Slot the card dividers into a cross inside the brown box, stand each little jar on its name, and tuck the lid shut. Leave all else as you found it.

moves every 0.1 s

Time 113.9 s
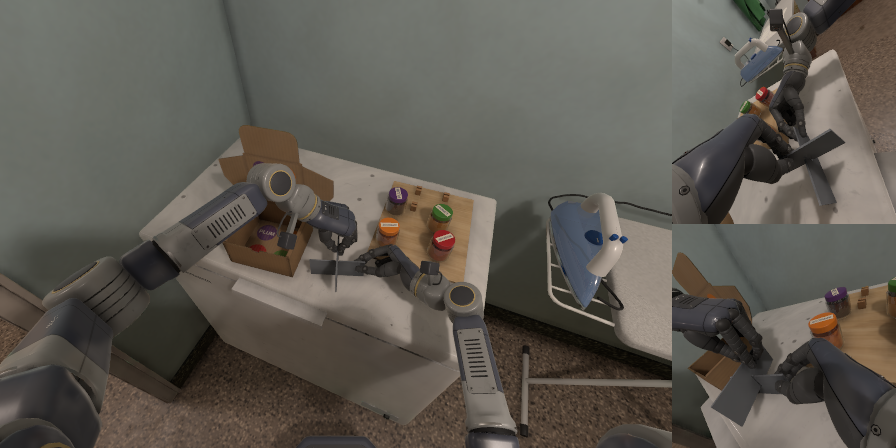C549 R514658351410543508508499600000t515542624i523554626m506554625r490542556l478542551e554639243 L501648357503600508400504495000t515461624i524450625m507448625r490457556l478459551e419604300 E500549

hold
L499502499
hold
Lt504472487i497507496m499511494
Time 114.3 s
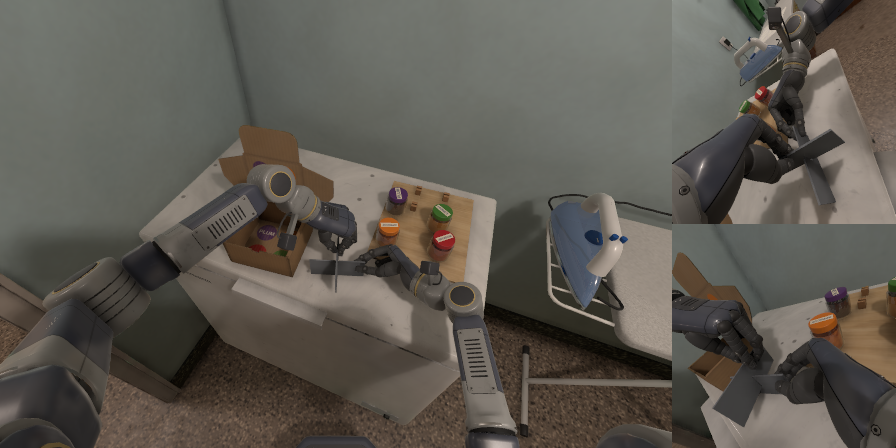C549 R514658351410543508508499600000t515542624i523554626m506554625r490542556l478542551e554639243 L501649357503600508400504495000t515461624i524450625m507448625r490457556l478459551e419604300 E500549

hold
Lt504470486i497508496
Rt504525489r500501499 L500501500t505469485i498508496m497512493
L500502500501500501500i498508496
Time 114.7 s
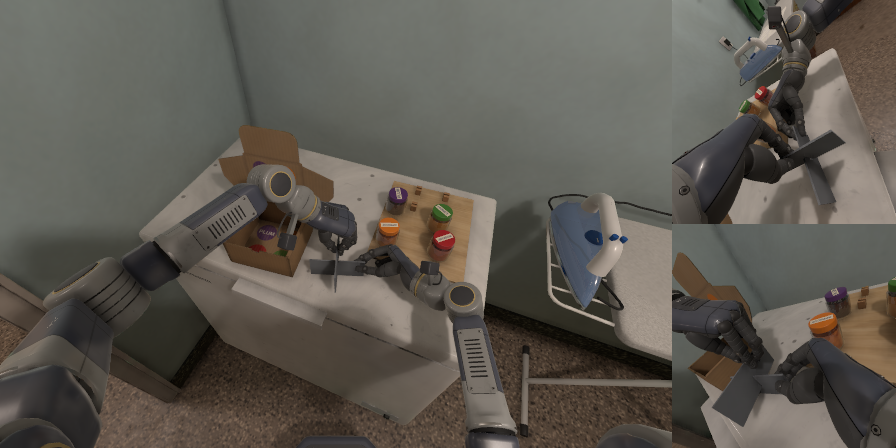C549 R514658351410543508508499600000t515542624i523554626m506554625r490543556l478542551e554639243 L501649357503600508400503495000t515461624i523450625m509449625r490457556l478459551e419604300 E500549

Li498508496
L500502499502500502500i498508496
L500503500
L500505500
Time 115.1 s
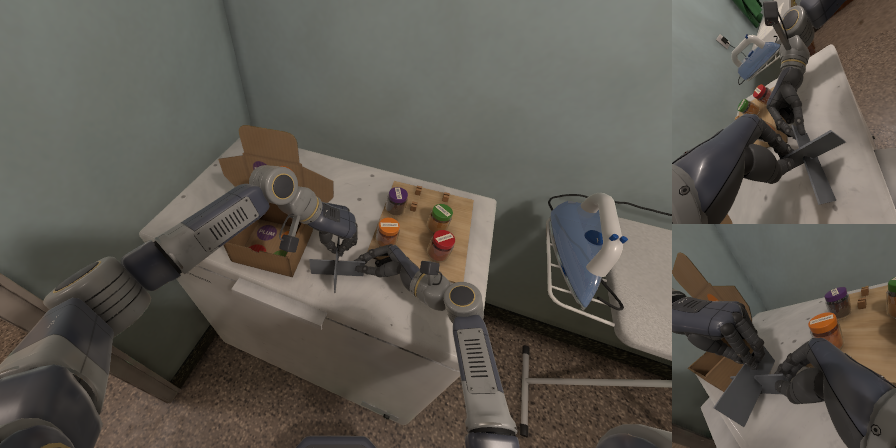C549 R514658351410543508508499600000t515542624i523554626m506554625r490543556l478542551e554639243 L501650357501600509400502495000t515461624i524450625m509448625r490457556l478459551e419604300 E500549

L500506500
L500505499
L500504499
L499503499
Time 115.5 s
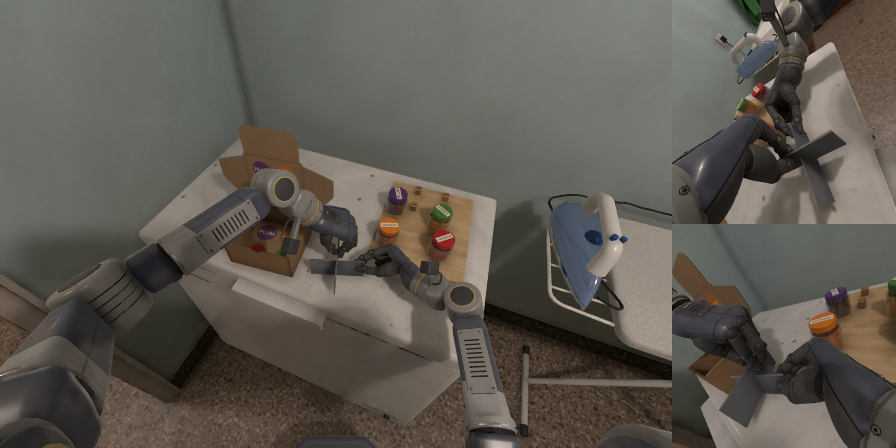C549 R514658351410543508508499600000t515542624i523554626m506554625r490543556l478542551e554639243 L501652357501600510400501495000t515461624i524450625m509448625r490457556l478459551e420604300 E500549

hold
hold
L500501499
hold
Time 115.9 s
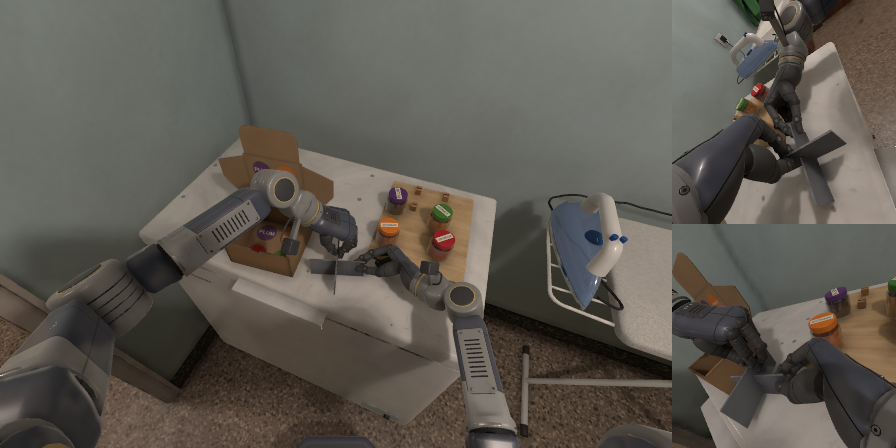C549 R514658351410543508508499600000t515542624i523554626m506554625r490543556l478542551e554639243 L501652357501600510400501495000t515461624i524450625m509448625r490457556l478459551e420605300 E500549

Li498507496m496513492
L499503499
L499504499
L499506499
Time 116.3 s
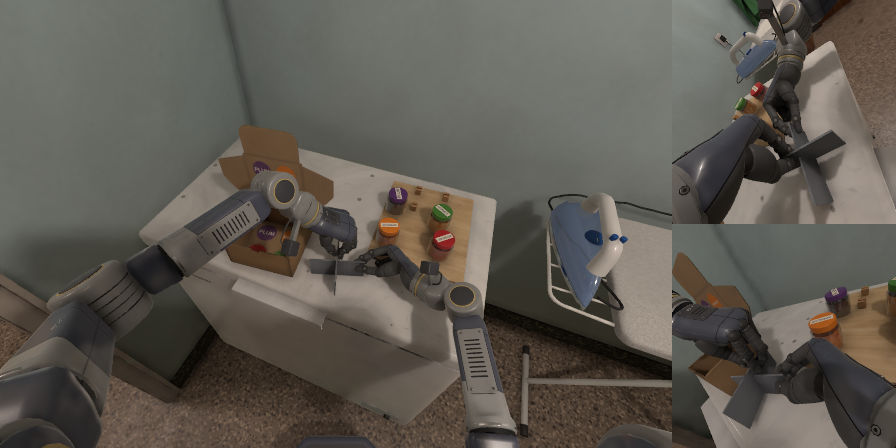C549 R514658351410543508508499600000t515542624i523554626m506554625r490543556l478542551e554639243 L501653357501600510400502495000t515461624i524450625m509449625r490457556l478459551e420605300 E500549

L500507499
L500508499501499499500
L500508499
L499506499
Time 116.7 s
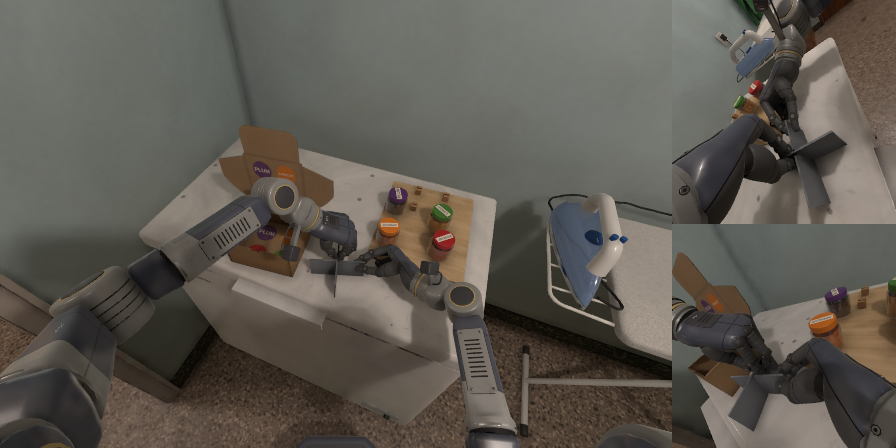C549 R514658351410543508508499600000t515542624i523554626m506554625r490543556l478542551e554639243 L501656357502599510400503494000t515461624i524451625m509448625r490457556l478459551e420607299 E500549

L499505499
hold
Lt506469484
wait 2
Rt501513495i499493497m500494497
Rt499500500i500499500m500499500 Lt506470486i497506497
Rt500499500i500502500m500501500
Rt500498500i500503500m500503500
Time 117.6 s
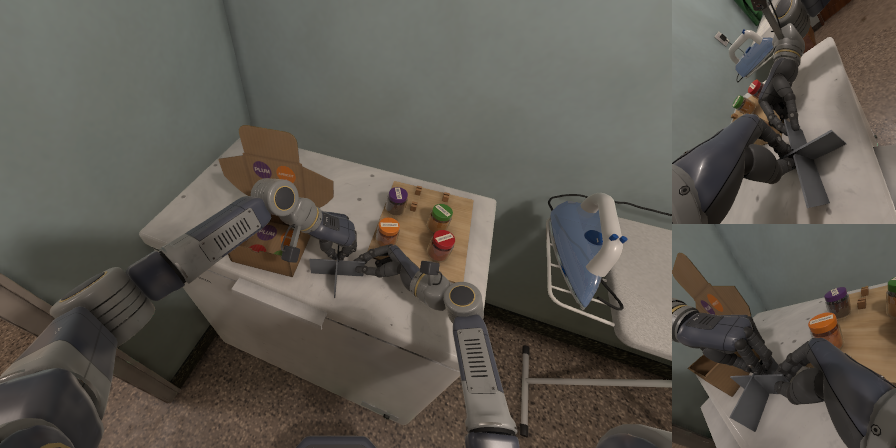C549 R514658351410543508508499600000t514540625i523555626m506555626r490543556l478542551e554639243 L501656357502599510400503494000t515461624i523450625m509448625r490457556l478459551e420607299 E500549

Rt500497500i500504500m500504500
Rt500491500i500507500m500508500r500499502l500499501
Rm500506500r500497503l500500503
Rm500503500r500498506l500499503 Lt506471486i499506497
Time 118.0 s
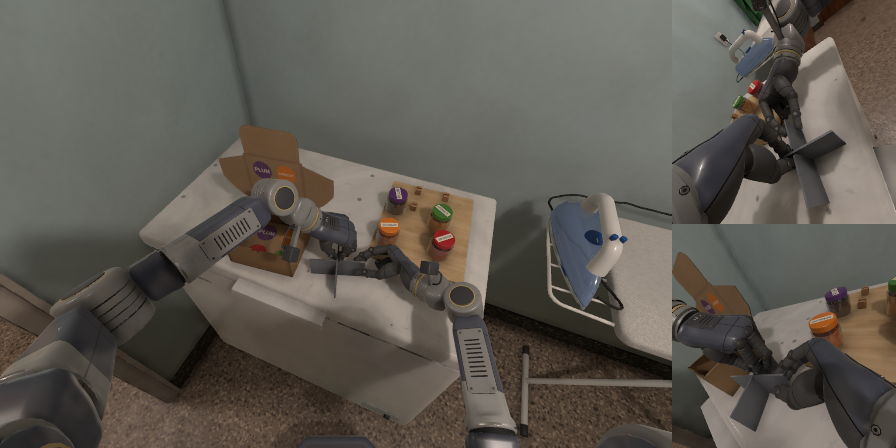C549 R514658351410543508508499600014t514533625i523562626m506562625r490541557l478541552e554639243 L501656357502599510400503494000t515461624i523450625m509448625r490457556l478459551e420607299 E500549

Rr500499504l501498506
hold
R503498499r500500502l500500503
R507496499r500500502l500500502
